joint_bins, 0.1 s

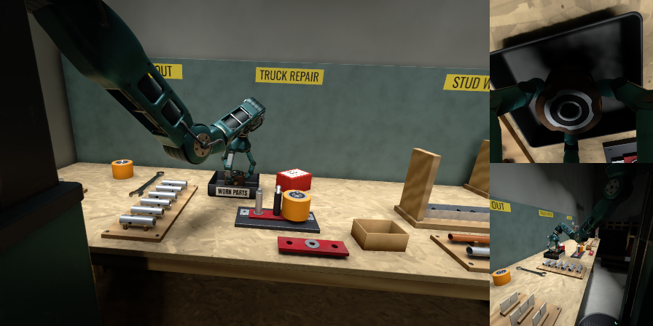R joints 35 36 75 39 -98 114, 531 -233 56, 0 0 -100, -75 -66 0, 66, tips 0 -43 152, 34 20 152, -37 21 152. Torso joints 646. Base. Camera -262 -258 335, 96 -1 -28, 0 -100 4

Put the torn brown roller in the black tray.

128 128 128 128 128 128 89 128 128 128 128 128 128 128 128 128 128 128 128 128
